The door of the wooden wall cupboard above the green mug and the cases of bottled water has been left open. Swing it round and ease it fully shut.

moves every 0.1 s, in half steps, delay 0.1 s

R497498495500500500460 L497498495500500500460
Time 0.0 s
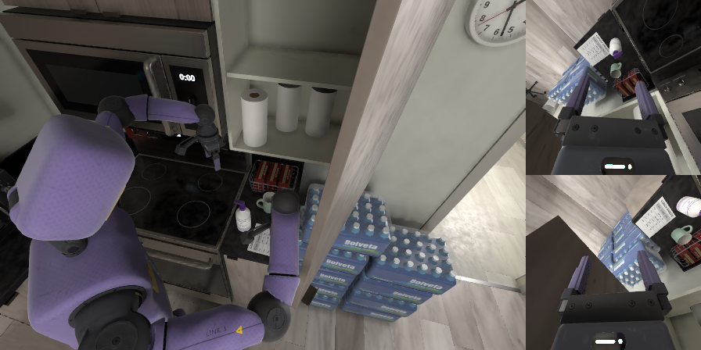C546 R513656334500600500449500586068e501626281 L458647408500600500448500586068e405586389

R487504502503500496460 L497498493500500500460
R472514511504498490460 L497496493502502498460
R452528510506498487460 L495492493503504496460
R437538501513498484460 L492488490503504494460
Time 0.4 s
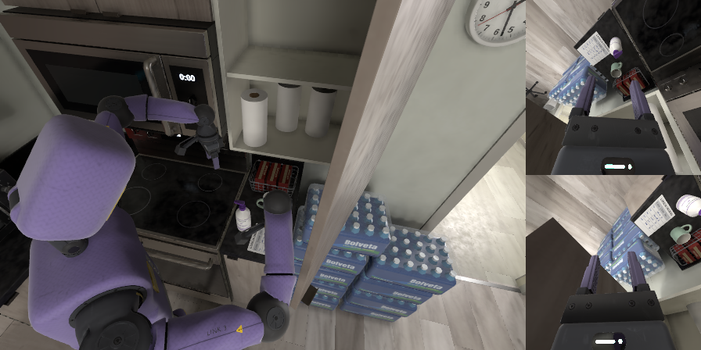C546 R509659336505600502448501585033e501627282 L458647407501600501449500586044e405586389

R443536478516500491500 L490482486505504493464
R462528447518500499500 L491478484508506491500
R483520420519502507500 L493478483508506491500
R500510405520504516500 L493476481508506491500
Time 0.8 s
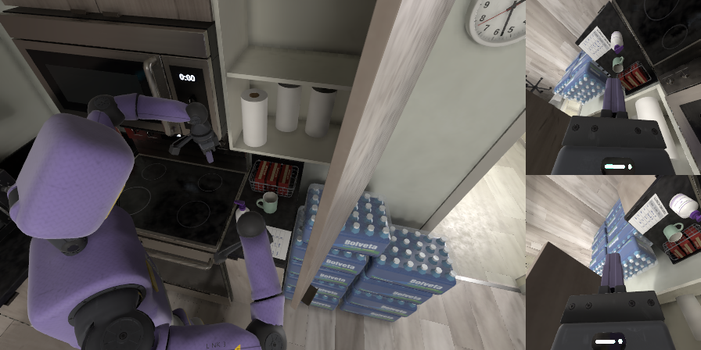C546 R499666330510598514448493585000e500635272 L456643406507600505453499588000e399585389

R509504402519504519500 L493474483509506493500
R510498406519506521500 L491474484509504493500
R513492415521506522500 L489472484510504492500
R515488425521506518500 L489470482512504492500
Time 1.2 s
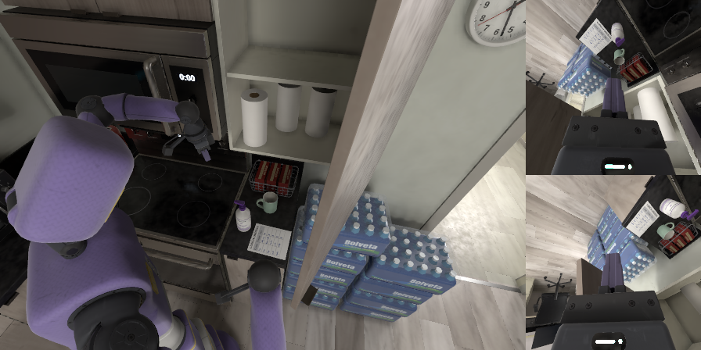C546 R501667310497596529454473584000e496635245 L455637402513598511456496590000e393585388

R519482434522508514500 L489468482513504494500
R526478444522510512500 L489466482513502494500
R536472453521510506500 L490464478513502494500
R547466463522510502500 L490464478513502494500
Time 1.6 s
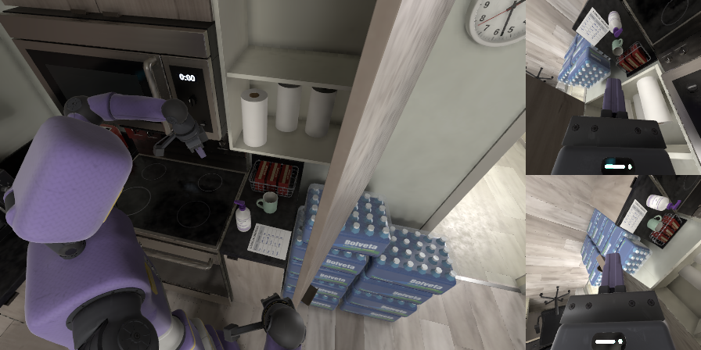C546 R506662296490588546462454580000e488624225 L453630398519596521458489590000e388584386

R555464475522510500500 L490462478513502494500
R559462486525510496500 L490460476515502494500
R562464505527508497500 L490458474515500494500
R563466523527508497500 L488454474517500495500
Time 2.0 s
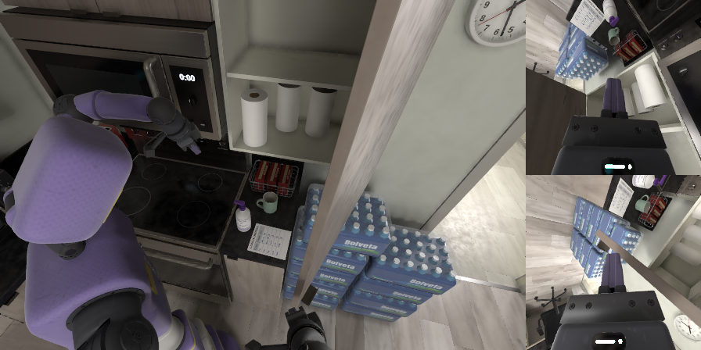C546 R519654292494578562468440573000e484617220 L451621393524592531459480589000e384582384

R552474539531506497500 L490458476515500494500
R540482551533504498500e526534537 L491466480513500496500
R524490551531502499500e519532532 L492476486509500497500
R509496540522500500500 L491484492504500499500
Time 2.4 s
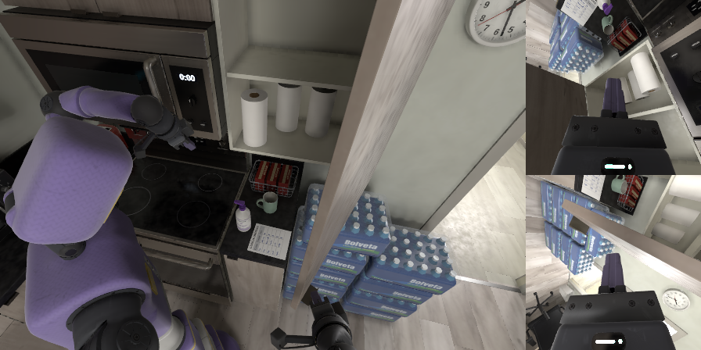C546 R531649301497561579469424558000e489625226 L450613388527587542458472586000e382578380

R500498522514498500500 L492490497502498498500
R496498510
L496500499500500500500
L496500499
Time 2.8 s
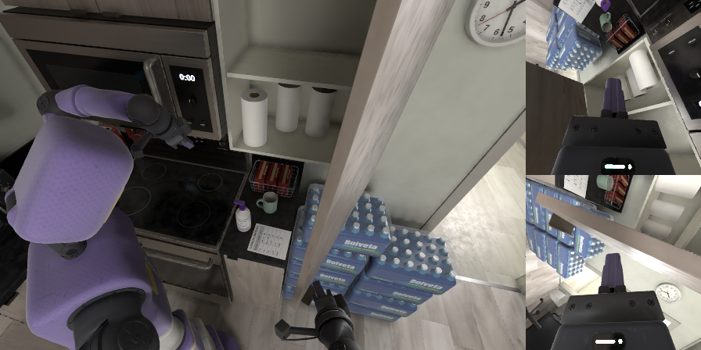C546 R532649305496554584469419550000e490628229 L450611387527586543457471585000e382577379

hold
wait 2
R492498499 L492498499
hold
hold
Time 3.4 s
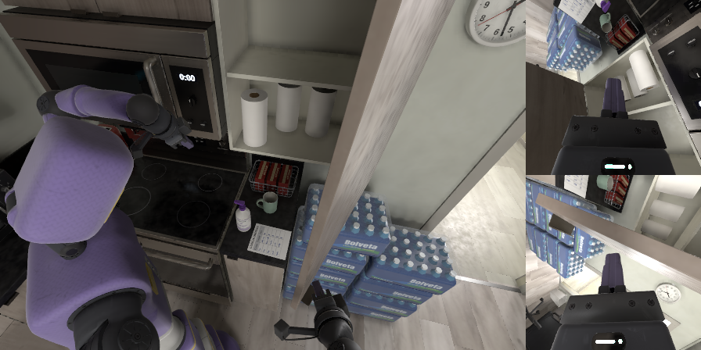C546 R532649305497554584469419551000e490628229 L449611387527586543457471585000e382577379

hold
R496498499
R496498501
R489498506502498500500
R480498511504496503500
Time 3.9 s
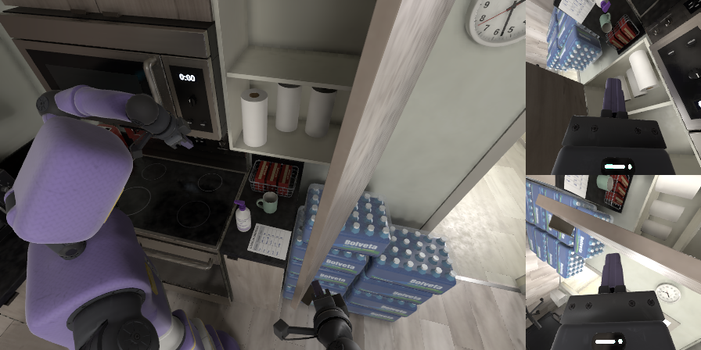C546 R531649305496554584469419550000e490628229 L449611387527586543457471585000e381577379

R473498518506494503500
R463498526508492503500
R453498535508488503500
R448498544508486503500
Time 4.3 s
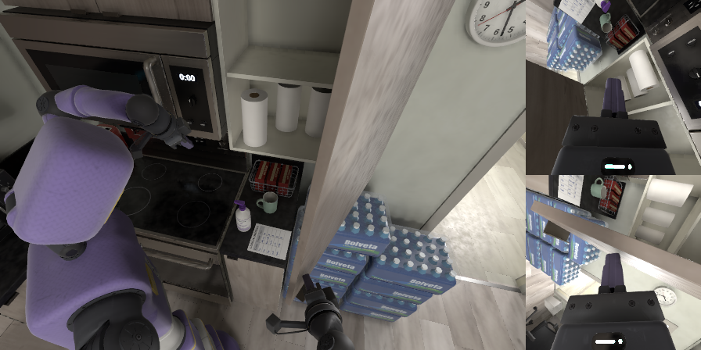C546 R525649310490550586469416545000e490630229 L449611387527586543457471585000e381577379

R440498555508486503500
R435498562506486503500
R431500569506486503500
R428500577506484503500
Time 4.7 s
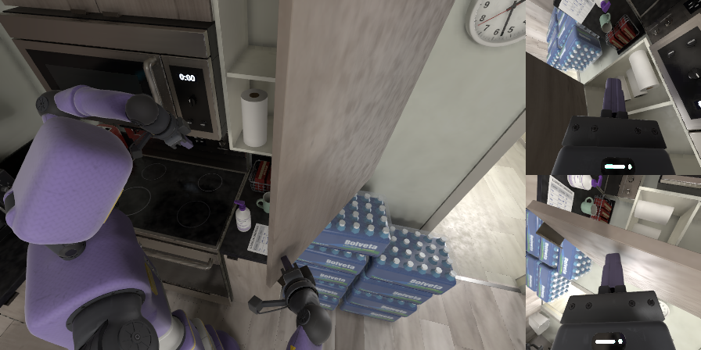C546 R512649323480545587467413537000e491634234 L449611387527586543457471585000e381577379

R427498581506484503500
R429498581506486503500
R433498584504488501500
R435498584504488501500
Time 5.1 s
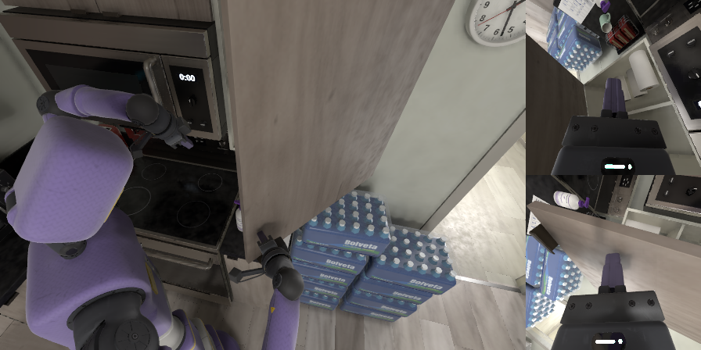C546 R497649341469541586465411530000e494640246 L449611387527586543457471585000e382577379

R441498585504490501500
R444500588504492501500
R451500587502494500500
R457500586502496500500
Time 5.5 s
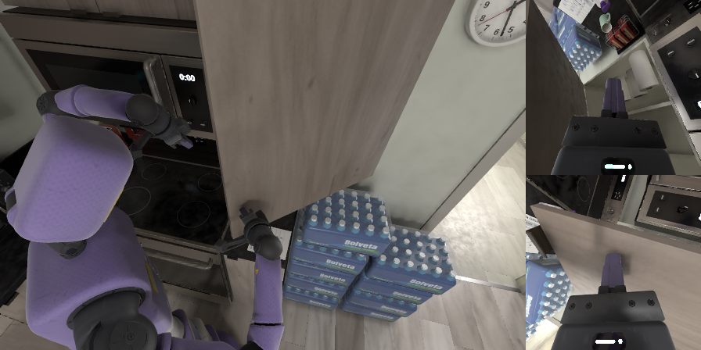C546 R484649361462539584463410525000e496644265 L449611388527586543457471585000e381577379

R461498583 L499498496504502499500
R464498579502502498500 L501494494507502495500
R468498578502506498500 L507490493514502492500
R473500576500508500500 L514488492518500489500
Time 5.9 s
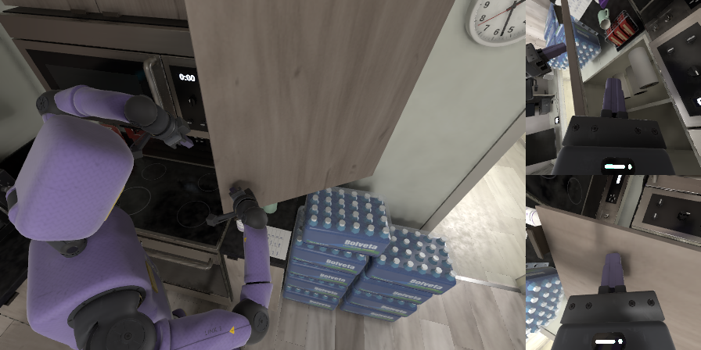C546 R476649381461538584463410523000e492644284 L450610388530584546457468585000e381577378

R479498574 L527486497522500488500
R482498568500504498500 L538484504525500486500
R487500555 L545486522523498486500
R491500539 L548488539521496485500
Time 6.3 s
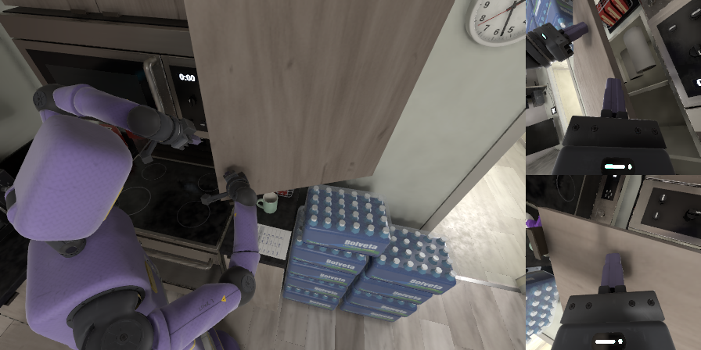C546 R471650398464538585464410524000e485640300 L456608389537571560453459578000e384572376

R497496520 L553490560521494485500
R502494500500502500540 L554492574521494485500
R507490485500502500540 L555494582519492485500
R511486473500502500540 L551496582517490485500
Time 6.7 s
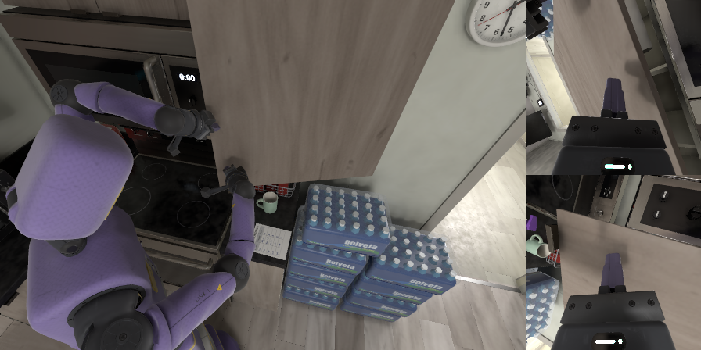C546 R471649402464538585464410525005e482637305 L469606405540557572445453569000e393570377

R514484466500500500540 L537496567515490484500
R515482462500500500540 L520496550513490484500
R512484464500500500527 L509498544513490482500
R509486471 L503498543511490482500
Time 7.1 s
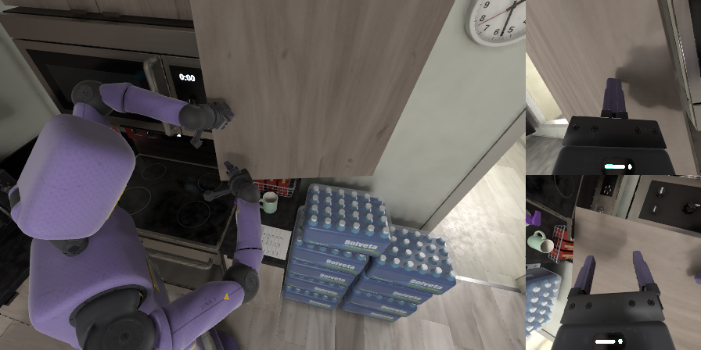C546 R475646396465538586464410525062e487638300 L477606420540545580434453559000e401572380

R506490479 L500498545507488481500
R502494486 L502498545505488481500
L507498544505490481500
R501498496 L509500542504490478500
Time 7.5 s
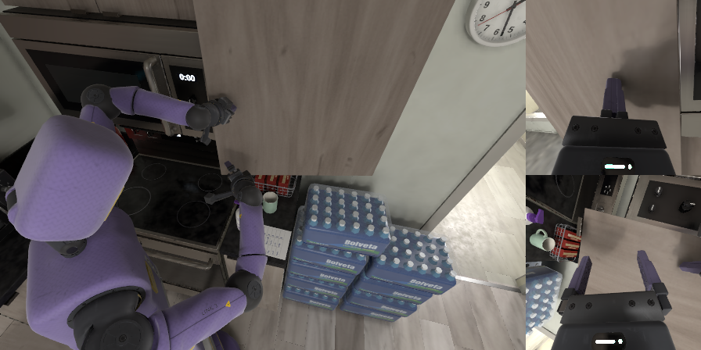C546 R476644393465538586464410525068e489638297 L478606430539535585424461551000e404575383

L507500540502490478500
L506498536499492480500
L507496532499494480500
L505496531499494480500
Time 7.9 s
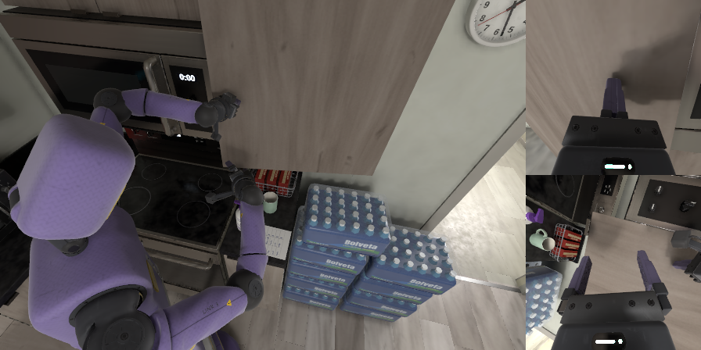C546 R476644393465538586464410525068e489638297 L481606440538528588415473546000e407579385

L505498529497496481500
R497498493 L505498527497498481500
L506498525497498483500
L504498523496498485500
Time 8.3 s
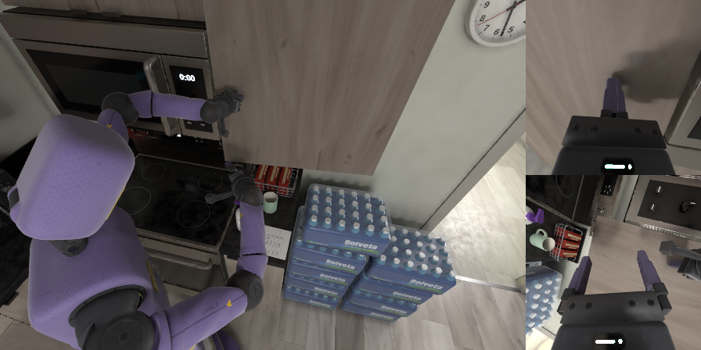C546 R476644393465538586464410525068e489638296 L483606447540524588411487544000e410583387

L505498519496498485500
L505498517496500485500
L506498515498500487500
L504498513499500492500
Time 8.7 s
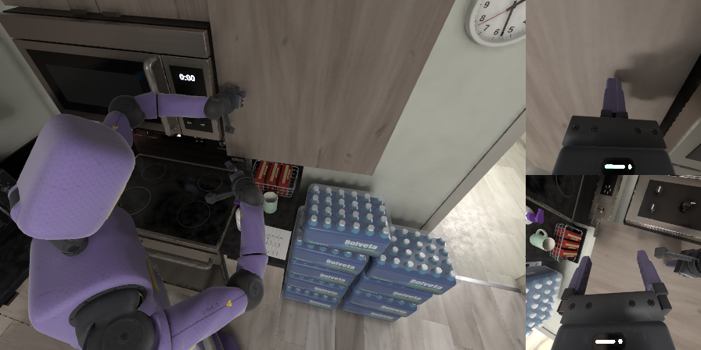C546 R476644393465538586464410525068e489638296 L485606453542523588410498544000e412585388

L504498511499500492500
L504498511499500494500
L504498511499500496500
L503498509
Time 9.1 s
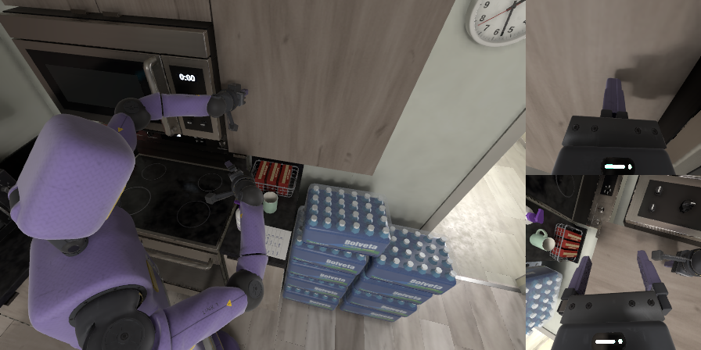C546 R476644393465538586464410525068e489638296 L486606457543521588410503543000e415587388

L500498502
hold
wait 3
R497498491 L497498491
R498496489 L498498487
